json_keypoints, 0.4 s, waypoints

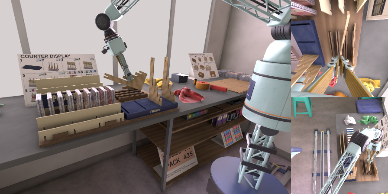R 829 300 140, -32 -24 -91, 76 -65 -10, 4. Base. Camera 306 1095 354, 42 -84 -34, -89 -46 4
{"arm": {"points": [867.7, 329.0, 249.7, 819.8, 307.5, 141.1, 838.0, 291.9, 138.8]}, "base": [0.0, 0.0, 0.000]}

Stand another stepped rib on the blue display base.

{"arm": {"points": [841.9, 316.1, 284.4, 814.0, 340.0, 169.7, 825.0, 323.8, 165.4]}, "base": [0.2, -0.2, 0.000]}
